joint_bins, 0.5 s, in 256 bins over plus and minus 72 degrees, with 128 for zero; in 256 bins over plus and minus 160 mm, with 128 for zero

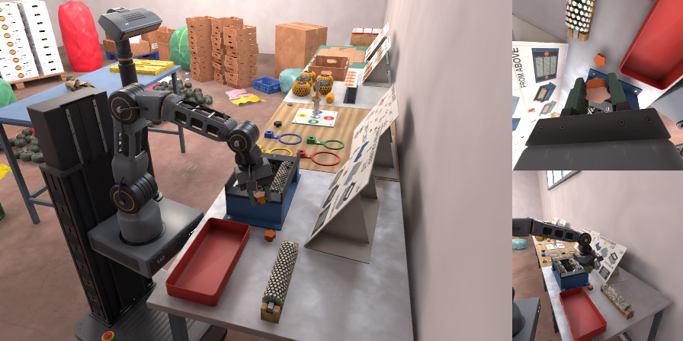R joints -11 4 102 1 61 -121, 488 82 173, 24 5 -97, -73 -65 -21, 34. Torso joints 335. Base. Camera 907 -654 757, -44 74 -51, 87 50 -1

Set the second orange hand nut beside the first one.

134 143 125 126 129 154 2 128 128 128 128
